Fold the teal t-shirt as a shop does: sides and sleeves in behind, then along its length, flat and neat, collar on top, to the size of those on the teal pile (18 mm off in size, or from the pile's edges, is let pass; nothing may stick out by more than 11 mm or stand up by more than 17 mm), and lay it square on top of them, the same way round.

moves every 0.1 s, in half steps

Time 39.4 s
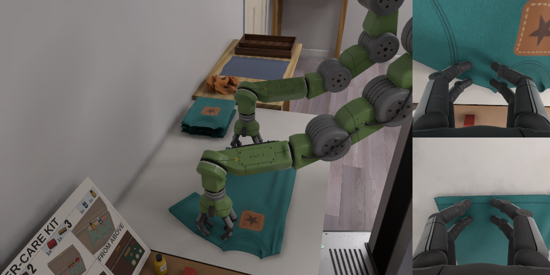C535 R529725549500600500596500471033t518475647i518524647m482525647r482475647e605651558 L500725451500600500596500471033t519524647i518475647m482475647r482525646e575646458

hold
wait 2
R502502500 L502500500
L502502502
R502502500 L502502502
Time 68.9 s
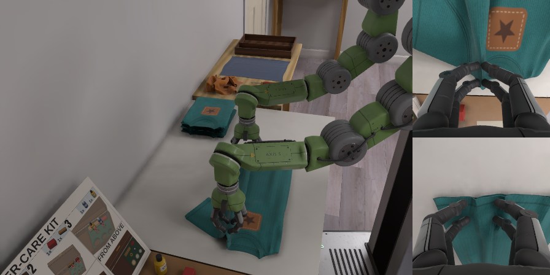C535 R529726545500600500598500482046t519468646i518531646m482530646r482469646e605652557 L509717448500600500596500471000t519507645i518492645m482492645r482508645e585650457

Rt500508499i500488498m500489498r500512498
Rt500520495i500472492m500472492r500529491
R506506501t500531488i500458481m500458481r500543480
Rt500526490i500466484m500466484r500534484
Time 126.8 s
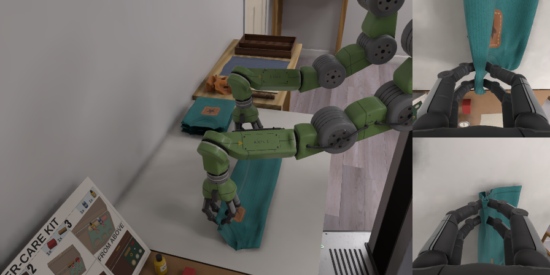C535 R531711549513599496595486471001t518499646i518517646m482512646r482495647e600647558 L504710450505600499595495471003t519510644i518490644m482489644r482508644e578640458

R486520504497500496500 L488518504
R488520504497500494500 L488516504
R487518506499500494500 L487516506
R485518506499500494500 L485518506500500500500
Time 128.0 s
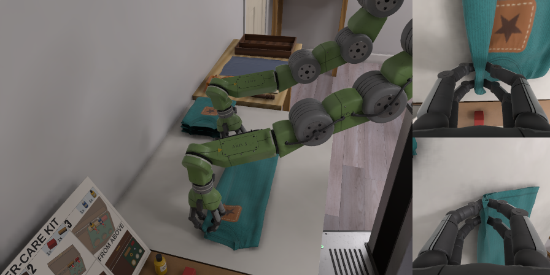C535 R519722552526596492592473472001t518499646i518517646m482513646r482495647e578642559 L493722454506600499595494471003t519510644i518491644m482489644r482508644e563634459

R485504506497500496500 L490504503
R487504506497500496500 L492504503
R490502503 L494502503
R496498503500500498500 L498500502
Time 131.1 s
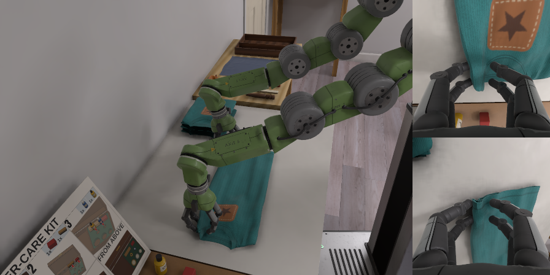C535 R515723553528596492592471472030t518477647i518523647m482523646r482477647e571638560 L489723455504600499596496471030t518523647i518477647m482477647r482523647e558629459

R487488506503500508500 L493486505501500506500
R483482507503500508500 L489482506503500508500
R483480507503500510500 L487480506503500508500
R483474507502500512500 L485474506501500508500
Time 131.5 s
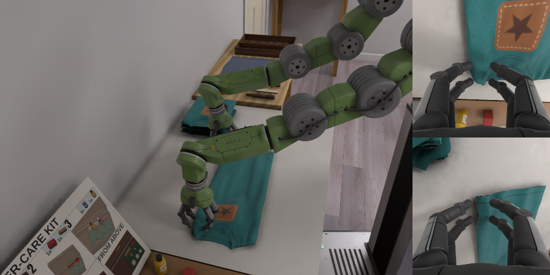C535 R510720555522597494593477472030t518477647i518523647m482523646r482477647e572637560 L486720456499600500596501472030t518523647i518477647m482477647r482523647e559630459

R483468507502500512500e504492501 L485466508501500508500e500500502
R487462506504500512500t500494500i500506500m500506500r500494500 L489462506503500506500t500505500i500495500m500495500r500505500
R494460503503500510500t500489500i500511500m500512500r500489500 L494460503503500506500t500511500i500489500m500489500r500511500
R502460498503500508500t500489500i500512500m500512500r500488500 L505460503t500512500i500488500m500488500r500512500
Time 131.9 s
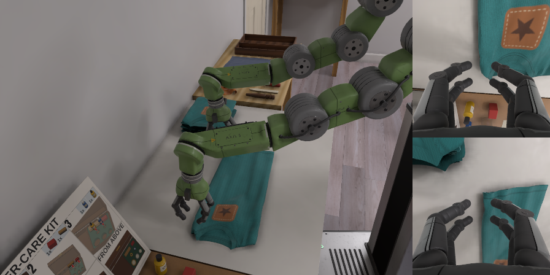C535 R507712556513599496595486472039t518472647i518527647m482527647r482473647e575637560 L482712457494600502596506472038t518528647i518473647m482473647r482527647e561631459

R507458495503500506500r500492500 L510458502500500500500
R513458490501500506500 L515458504498500498500
R516458487501500506500 L519458505497500496500
R522458485503500504500 L525458506499500496500
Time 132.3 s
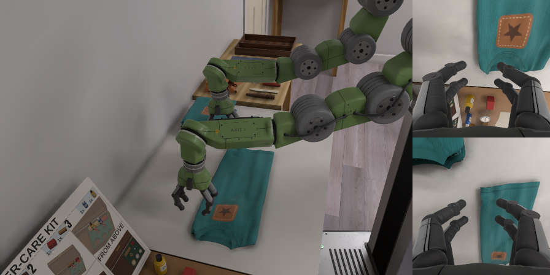C535 R509703554508600497595491471054t518465647i518535647m482535647r482465647e581638559 L485703458495600501596505472055t518536647i518465647m482465647r482535647e565632460

R525458480503500504500 L531458507499500496500
R531458475501500504500 L535458507
R534460473501500504500 L539458506499500496500
R538460470501500504500 L544460508
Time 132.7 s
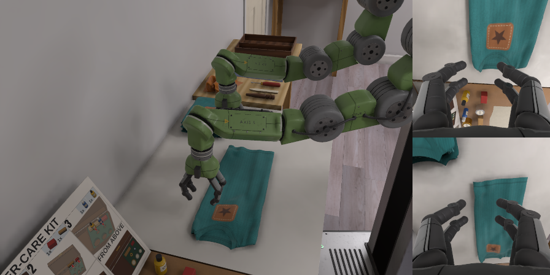C535 R515694549504600499596495471054t518465647i518535647m482535646r482465647e589639557 L492694459497600501596503472055t518536647i518465647m482465647r482535647e571633461

R542462469501500504500 L548462507499500496500
R542464469501500504500 L547464505
R542468471502500502500 L547466505499500496500
R540472472502500502500 L545470505
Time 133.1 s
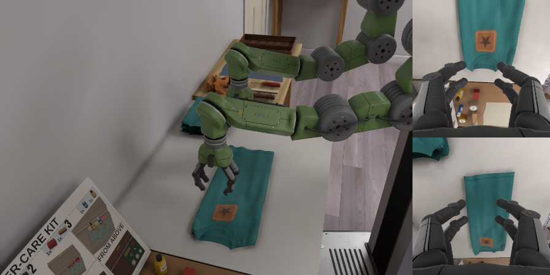C535 R523686542501600500596499471054t518465647i518535647m482535646r482465647e598638555 L502686460498600500596501472055t518536647i518465647m482465647r482535647e580633462

R537474474500500502500 L543474504
R528480482 L531480501
R515490492500500500500 L514492502
hold
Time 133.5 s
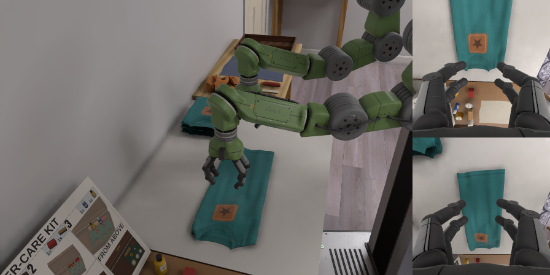C535 R529682538499600500596501471054t518465647i518535647m482535646r482465647e603638554 L508682461499600500596501472055t518536647i518465647m482465647r482535647e585633462

L500500500500500498500
hold
R502500502
hold
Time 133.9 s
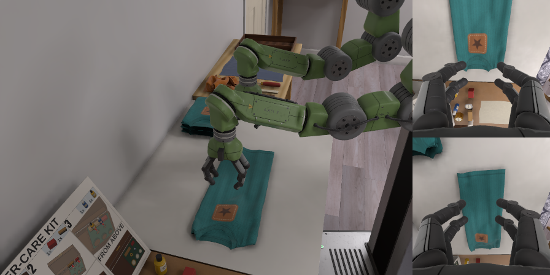C535 R529682538500600500596500471054t518465647i518535647m482535646r482465647e602638554 L508682461500600500596500472055t518536647i518465647m482465647r482535647e584633462

hold
L502500502
hold
hold
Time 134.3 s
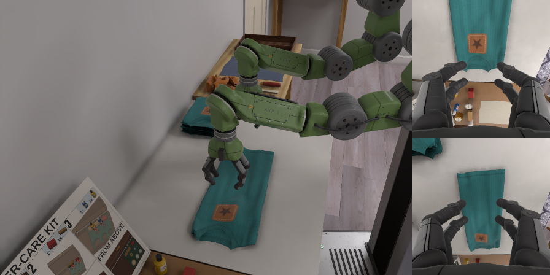C535 R529682538500600500596500471054t518465647i518535647m482535646r482465647e602638554 L508683461500600500596500472055t518536647i518465647m482465647r482535647e584633462

hold
hold
R504502487500508500500t500497500i500503500m500503500r500497500 L500498502500506500500t500502500i500497500m500497500r500503500
R506508475500514500500 L497500505500514500500
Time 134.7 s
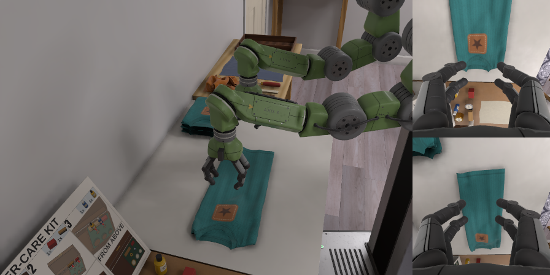C535 R529683537500600500595500469055t518465647i518536647m482536646r482464647e602638554 L508682461500600500595500470055t518536647i518464647m482465647r482536647e584633462

R505510469500518500500 L495502505500518500500
R505512467500522500500i500501500 L495502505500518500500
R507512465500524500500 L493500507500520500500t500501500
R506514463498526500500 L493502509500522500500
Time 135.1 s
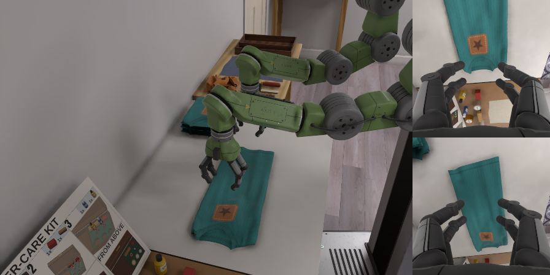C535 R530686529500600501589500454059t518462647i518538647m482538646r482462647e602641552 L506683462500600500590500457059t518537647i518462647m482462647r482538647e582633463

R508516460498528500500 L493502509500524500500
R508518460500528500500 L493502509500526502500
R508520458500530500500 L491504509500528502500
R506518459498532502500e494510487 L491504507500528500500
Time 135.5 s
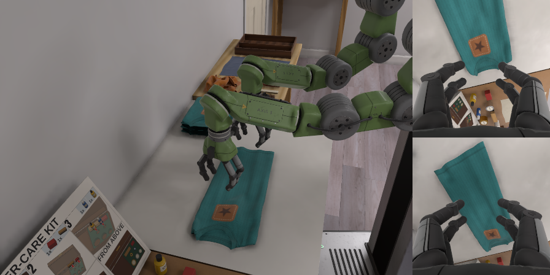C535 R531690520500600501576500435059t518462647i518538647m482538646r482462647e601644548 L504684464500600500580500440060t518538647i518462647m482462647r482538647e580633463

R508522460498532500500e500506486 L491502507500528500500
R508522460500534500500 L491502509500530500500
R506522463500534500500 L489502510500530500500
R506524463498534500500 L489504510500530500500
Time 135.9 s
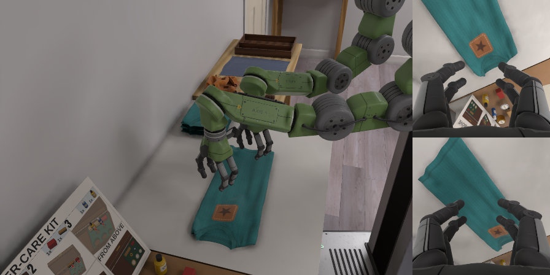C535 R532695511501600501557500418059t518462647i518538647m482538646r482462647e600646545 L501685466500600500564500423060t518538647i518462647m482462647r482538647e577634464

R507526465498536502500 L489504510500532500500
R505526469498536502500 L490502512500532502500
R506526471498536500500 L490502512500532502500
R506526473500536500500 L489502510500532500500
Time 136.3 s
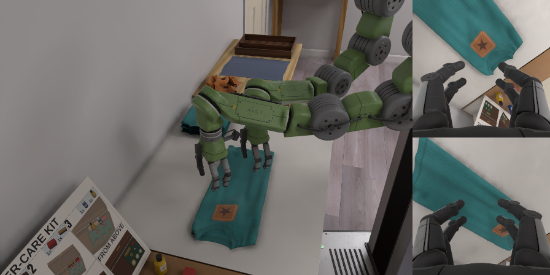C535 R533701504500600500533500406059t518462647i518538647m482538646r482462647e600649542 L498686468500600500543500410060t518538647i518462647m482462647r482538647e575634465

R506526473500536500500 L491504509500530500500
R505526477498536500500 L489504510500530502500
R505526481498536500500 L489502510500530502500
R506526483498534500500 L492502511500530500500
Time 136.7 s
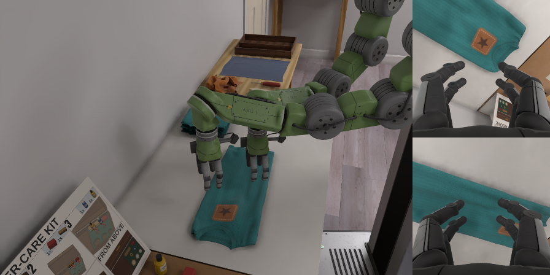C535 R534707498501600500506500400059t518462647i518538647m482538646r482462647e599651540 L495688470500600500521500402060t518538647i518462647m482462647r482538647e572634466

R504526485500532502500 L492502511500530500500
R502524488500530502500 L491502509498528500500
R503524491498524500500 L491502509498526500500
R505524493498516500500 L491504509500526502500
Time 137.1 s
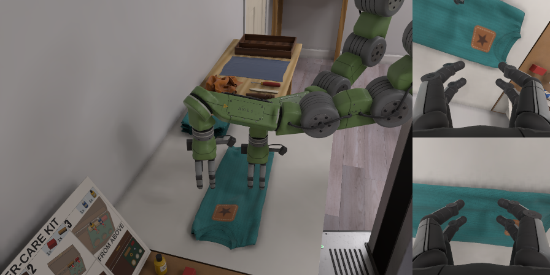C535 R534713495500600500484500401059t518462647i518538647m482538646r482462647e598653538 L493689471501600500499500400060t518538647i518462647m482462647r482538647e570633467

R503524493500512500500 L493502509500524502500
R501522494500510500500 L495500507500522500500
R503520495500508500500 L493500507500522500500
R504518497498508502500 L495502507500520500500
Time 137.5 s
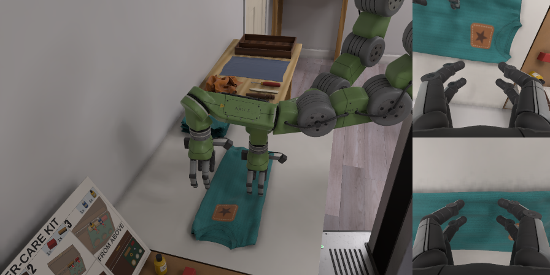C535 R534719494501600500476501403059t518462647i518538647m482538646r482462647e598654537 L491689473500600500481500402060t518538647i518462647m482462647r482538647e568633467

R502516500498508502500 L495502507500516500500
R502516502500506500500 L497500507500514500500
R500508500500504500500
L502498502500502502500
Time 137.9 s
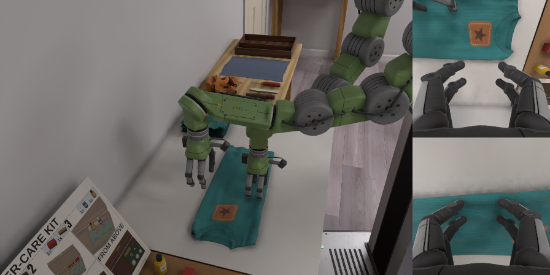C535 R534722493500600500471500404059t518462647i518538647m482538646r482462647e598654537 L490690474501600500471500404060t518538647i518462647m482462647r482538647e566632468

hold
hold
L502498502500500500500
hold
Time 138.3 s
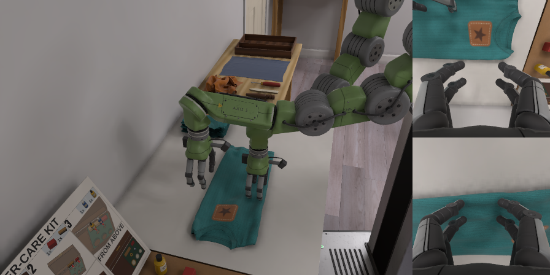C535 R534722493500600500471500404059t518462647i518538647m482538646r482462647e598654537 L490690474500600500471500404060t518538647i518462647m482462647r482538647e567633468

hold
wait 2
R502502502
R502506502
R504508501
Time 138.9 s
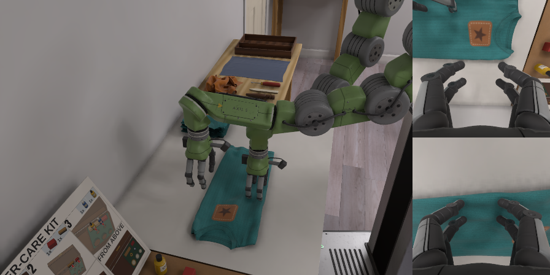C535 R534723493500600500471500404059t518462647i518538647m482538646r482462647e598654537 L490690474500600500471500404060t518538647i518462647m482462647r482538647e567633468

R504508501
hold
hold
hold
R502500502
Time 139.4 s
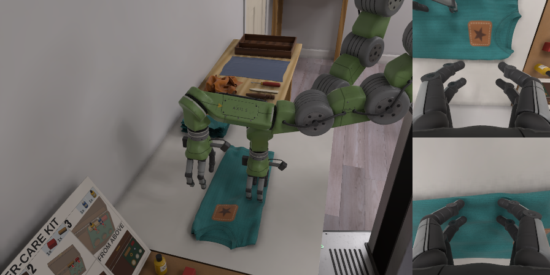C535 R535724493500600500471500404059t518462647i518538647m482538646r482462647e598655537 L490690474500600500471500404060t518538647i518462647m482462647r482538647e567633468

R502502502
R502502502
R500502502
hold
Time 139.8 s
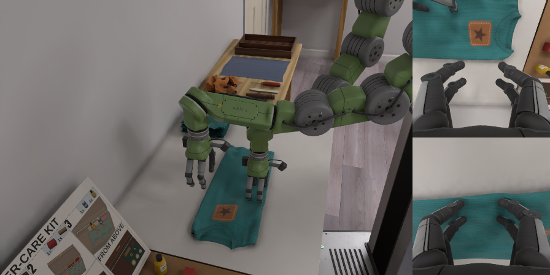C535 R534725493500600500471500404059t518462647i518538647m482538646r482462647e598655537 L490690474500600500471500404060t518538647i518462647m482462647r482538647e567633468

R502502502
hold
hold
R502502502t501499500
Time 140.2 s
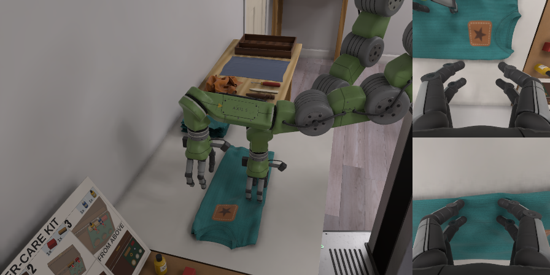C535 R534725493500600500471500404059t518462647i518538647m482538646r482462647e598655537 L490690474500600500471500404060t518538647i518462647m482462647r482538647e567633468

hold
R502502502
R502502500
R502502500
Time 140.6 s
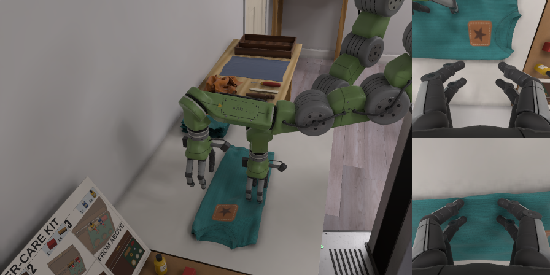C535 R534726493500600500471500404060t519462646i518538647m482538646r482462647e598655537 L490690474500600500471500404060t518538647i518462647m482462647r482538647e567633468

R502502502t499500500
hold
R502502502 L502498500
hold
Ri500501500
hold
Rt500503500i500495500m500495500r500505500
R502504502t500511498i500484497m500484497r500516497
Rt500519496i500473494m500473494r500527494
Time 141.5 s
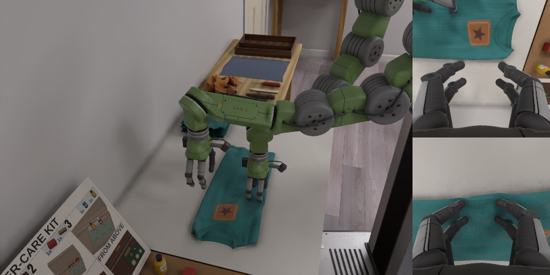C535 R534726493500600500471500404045t518468646i518530645m482530645r482470645e598655537 L490690474500600500471500404060t518538647i518462647m482462647r482538647e567633468

Rt500517496i500476494r500524494
Rt500510499i500488498m500488498r500513498
R502500502t500504501i500497501m500497501r500503501
R502502502t500501502i500503503m500502503r500499503
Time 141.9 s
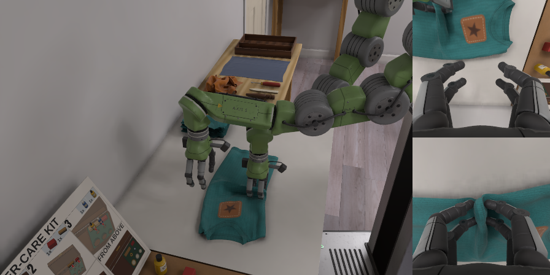C535 R534726493500600500471500404016t518481644i518513642m482514643r482486643e598655537 L490690474500600500471500404060t518538647i518462647m482462647r482538647e567633468

Ri500503503r500498502
Rt500500501i500503502m500502502r500497502
R502504502
Rt500498501i500503501m500503501r500496501
Rt500494502i500509502m500508502r500492502
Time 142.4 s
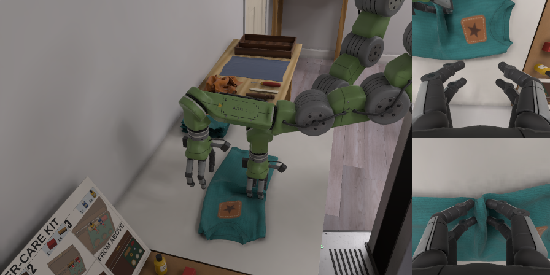C535 R534726493500600500471500404019t518481645i518516644m482516645r482483644e598655537 L490690474500600500471500404060t518538647i518462647m482462647r482538647e567633468

Rt500489502i500514502m500514502r500486502
Rt500488501i500515502m500515501r500485502
R505504503t500488501i500514502m500514501r500486502
Rt500491500i500511501m500511500r500489501
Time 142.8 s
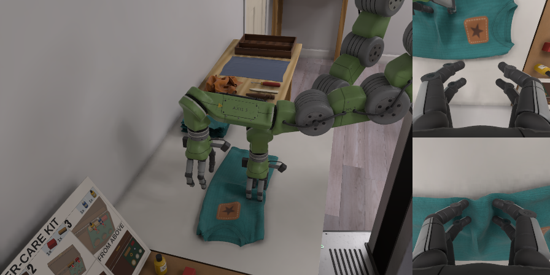C535 R534726493500600500471500404045t518469646i518530646m482531646r482471646e598655537 L490690474500600500471500404060t518538647i518462647m482462647r482538647e567633468

Rt500493501i500509501m500508501r500491501
Ri500507501r500493501
Rt500499500i500500501m500500501r500500501
Rt500514497i500480496m500481496r500519496
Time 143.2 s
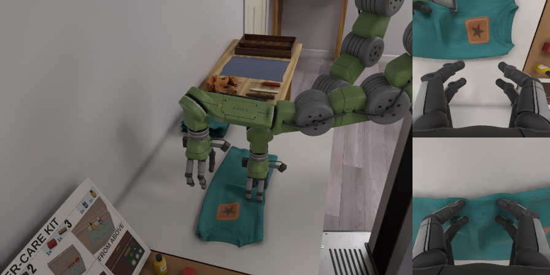C535 R534726493500600500471500404053t518465647i518534647m482535647r482467647e598655537 L490690474500600500471500404060t518538647i518462647m482462647r482538647e567633468

Rt500528491i500462486m500462486r500538486
R503504504t500537485i500451474m500450475r500549474
Rt500527488i500465481m500464481r500536481
R502500500t500514496i500483494m500480493r500521492
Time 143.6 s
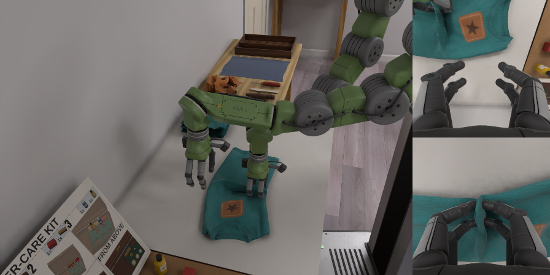C535 R534726493500600500471500404004t518487641i518507639m482510640r482491640e598655537 L489690474500600500471500404060t518538647i518462647m482462647r482538647e567633468

R502502500t500508500i500490499m500488498r500512498
R502502502t500502502i500497502m500496501r500505501
R502504502t500501501i500499501m500497500r500503500
R502506502t500501501i500501502m500499501r500502501
Rt500500501i500502502m500500501r500500501
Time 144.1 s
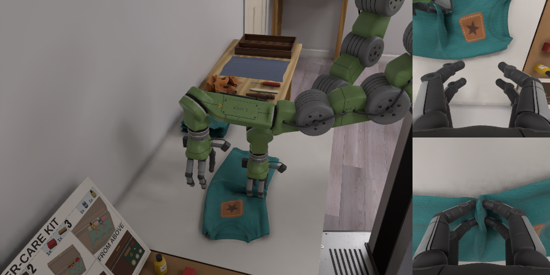C535 R534726493500600500471500404007t518486644i518509643m482512644r482490644e598655537 L490690474500600500471500404060t518538647i518462647m482462647r482538647e567633468

Rt500499501i500503502m500501501r500499501
R505508503t500498501i500503501m500502501r500498501
Rt500494501i500508502m500506502r500493502
R505506503t500490501i500513502m500511502r500487502
Rt500489502i500514502m500512502r500486502
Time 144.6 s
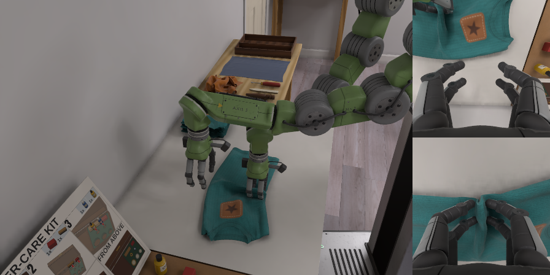C535 R534726493500600500471500404021t518480645i518517645m482518645r482483645e598655537 L490690474500600500471500404060t518538647i518462647m482462647r482538647e567633468

Rt500490502i500513502m500512502r500486502
Rt500493502i500511502m500510501r500489502
Rt500494501i500509502m500508501r500490502
Ri500508502m500506501
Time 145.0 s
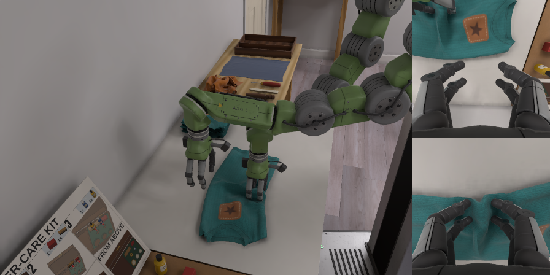C535 R534726493500600500471500404037t518473647i518526646m482527646r482473646e598655537 L490690474500600500471500404060t518538647i518462647m482462647r482538647e567633468

R505506503t500502500i500497500m500496500r500503500
Rt500514496i500482495m500481495r500518495
Rt500525491i500466486m500465486r500534486
Rt500529487i500461480m500461480r500539480
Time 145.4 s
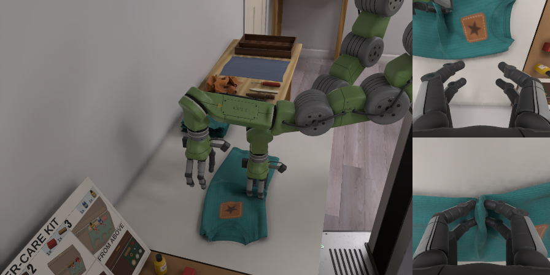C535 R534727493500600500471500404005t518488642i518509641m482510641r482490641e598655537 L489690474500600500471500404060t518538647i518462647m482462647r482538647e567633468

R503502504t500518492i500475488m500475488r500525488
R502502502t500510497i500487495m500486495r500514495
R502504502t500505500i500493499m500492499r500507499
Rt500503501i500497500m500496500r500504500
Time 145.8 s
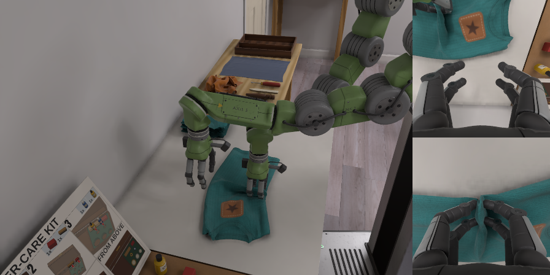C535 R534726493500600500471500404006t518488643i518510642m482510643r482490643e598655537 L490690474500600500471500404060t518538647i518462647m482462647r482538647e567633468

Rt500501501i500499501m500499501r500501501
Rt500500501i500500501m500500501r500500501
Ri500500501m500500501r500499501
Rt500497501i500504502m500504501r500496502
R505506503t500494502i500507503m500507502r500492503
Rt500493502i500508503m500509502r500491503
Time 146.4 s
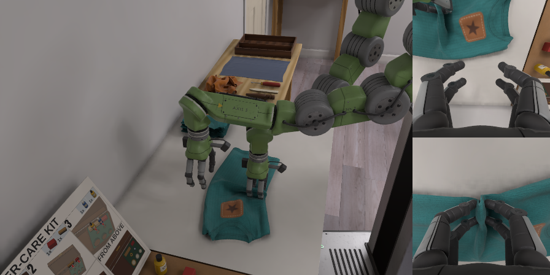C535 R534726493500600500471500404011t518486645i518513644m482513645r482488645e598655537 L490690474500600500471500404060t518538647i518462647m482462647r482538647e567633468

R505506503t500493502i500509502m500508502r500491502
Rt500493502i500509502m500507502r500492502
R505506503t500497502i500506502m500503502r500495502
Rt500502500i500497500m500497500r500503500
